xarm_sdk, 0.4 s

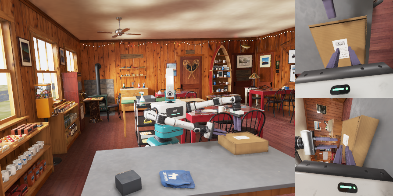R 550 201 141, 33 91 -26, -9 -24 -97, 12. L 578 334 159, 5 3 -100, -93 36 -4, 36. Base. Camera 1606 -1118 672, -86 48 -13, 49 87 -4
right.set_servo_cartesian([550.3, 201.2, 140.5, -105.0, 0.2, -20.3])
right.set_gripper_position(81)
left.set_servo_cartesian([577.6, 333.6, 159.5, -177.8, 2.4, -111.2])
left.set_gripper_position(239)
base.move(0.0, 0.0, 0.0)

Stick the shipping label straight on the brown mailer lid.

right.set_servo_cartesian([550.4, 201.2, 140.5, -105.1, 0.3, -20.3])
left.set_servo_cartesian([563.8, 364.4, 207.7, -174.8, 4.6, -111.1])
base.move(0.1, -0.1, 0.0)
